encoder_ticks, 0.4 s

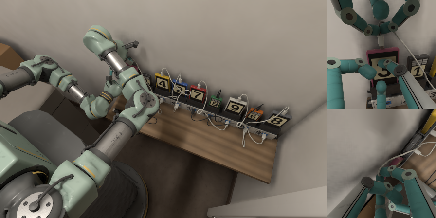R joints 70 -3 -67 82 79 -119 -84, 596 97 1035, 48 7 -87, -85 -22 -49, 12, tips 0 28 99, 7 1 141, -7 1 141. L joints 58 23 -109 105 6 -123 -93, 571 97 968, 100 9 0, 8 -90 42, 10, tips 0 1 147, 16 -10 108, -17 -10 109. Torso joints 448. Base. Camera 197 -426 1705, 36 31 -88, 58 -81 -5
2848,2018,1289,2976,2943,696,1095,12,0,28,99,7,1,141,-7,1,141,2707,2309,804,3242,2119,654,990,10,0,1,147,16,-10,108,-17,-10,109,448,0,0,2048

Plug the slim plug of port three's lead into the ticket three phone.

2849,2020,1290,2976,2945,696,1094,0,0,28,99,-3,0,136,3,0,136,2713,2309,802,3235,2120,663,990,14,0,7,150,16,-10,109,-17,-10,108,448,0,0,2048
